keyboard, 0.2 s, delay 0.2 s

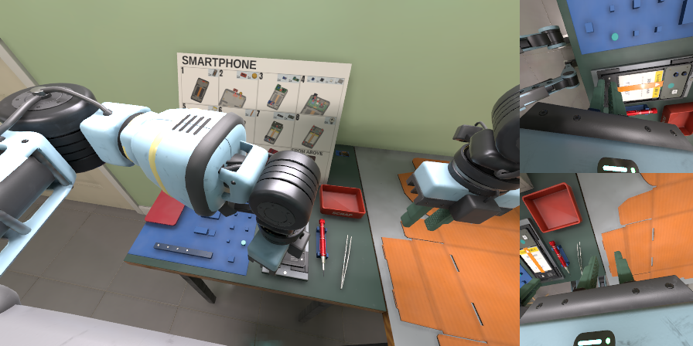R 283 325 173, 0 100 1, 99 0 -17, 30. L 30 399 142, 0 100 0, 52 0 85, 9. Base. Head 9 49. Camera 443, 0 75 66, 100 0 0

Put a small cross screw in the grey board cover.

L> a47 w4
